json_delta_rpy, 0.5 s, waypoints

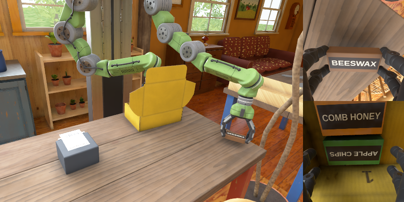R 328 50 56, 15 0 -99, 2 100 0, 121, tips 18 -68 146, 18 68 147, -18 68 147, -18 -68 147. L 653 285 48, 9 -13 -99, 84 55 0, 81, tips 18 50 147, 18 -47 147, -18 -47 147, -18 49 147. Base. Camera 1091 -460 538, -76 50 -41, 52 85 7

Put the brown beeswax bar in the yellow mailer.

{"right": {"position": {"x": 0.1, "y": 0.6, "z": 61.2}, "rotation": {"roll": -0.1, "pitch": 0.0, "yaw": 0.0}, "thumb": {"thumb_x": 0.0, "thumb_y": -0.2, "thumb_z": -0.1}, "index": {"index_x": 0.0, "index_y": 0.3, "index_z": 0.4}, "middle": {"middle_x": 0.0, "middle_y": 0.4, "middle_z": -0.1}, "ring": {"ring_x": 0.0, "ring_y": -0.2, "ring_z": -0.1}}, "left": {"position": {"x": -1.0, "y": 0.1, "z": 75.6}, "rotation": {"roll": 0.0, "pitch": 0.1, "yaw": 0.0}, "grip": 0.52, "thumb": {"thumb_x": 0.0, "thumb_y": -4.1, "thumb_z": 0.5}, "index": {"index_x": 0.0, "index_y": 12.6, "index_z": -0.2}, "middle": {"middle_x": 0.0, "middle_y": 12.8, "middle_z": -0.2}, "ring": {"ring_x": 0.0, "ring_y": -16.3, "ring_z": -1.0}}}
